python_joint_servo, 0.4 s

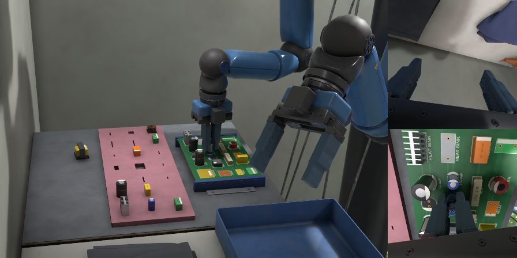R joints -7 -17 119 0 -103 -74, 328 -185 53, 0 0 -100, -99 16 0, 15. L joints 17 20 118 0 -94 -17, 607 379 315, 65 20 -73, -7 98 20, 94. Torso joints 735. Base. Camera 1129 908 700, -52 -75 -41, -83 55 3
right.servo_j([-0.124, -0.289, 2.086, 0.000, -1.796, -1.289])
right.gripper.move(0.015)
left.servo_j([0.303, 0.344, 2.053, 0.003, -1.648, -0.304])
left.gripper.move(0.094)
torso.move(0.735)
base.move(0.000, 0.000, 0.000)

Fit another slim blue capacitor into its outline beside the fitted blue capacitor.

right.servo_j([-0.124, -0.289, 2.075, 0.001, -1.786, -1.289])
right.gripper.move(0.030)
